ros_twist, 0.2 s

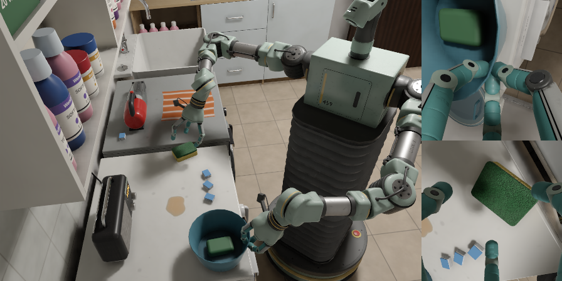R 418 -486 95, 39 -16 -91, -84 34 -42, 93, tips 0 -55 147, 47 27 147, -47 27 147. L 651 -11 81, 17 -42 -89, -97 9 -23, 1, tips 0 7 147, 9 -6 147, -7 -3 146. Camera 1115 270 976, -56 -50 -66, -63 78 -5

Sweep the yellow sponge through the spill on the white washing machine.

right_twist: {linear: {x: -0.004, y: -0.003, z: -0.001}, angular: {x: 0.00, y: 0.01, z: -0.01}}
right_gripper: {position: 0.093}
right_thumb: {thumb_x: 0.000, thumb_y: 0.000, thumb_z: 0.000}
right_index: {index_x: 0.000, index_y: 0.000, index_z: 0.000}
right_middle: {middle_x: 0.000, middle_y: 0.000, middle_z: 0.000}
left_twist: {linear: {x: 0.000, y: 0.000, z: 0.000}, angular: {x: 0.00, y: 0.00, z: 0.00}}
left_gripper: {position: 0.000}
left_thumb: {thumb_x: 0.000, thumb_y: 0.000, thumb_z: 0.000}
left_index: {index_x: 0.000, index_y: 0.000, index_z: 0.000}
left_middle: {middle_x: 0.000, middle_y: 0.000, middle_z: 0.000}
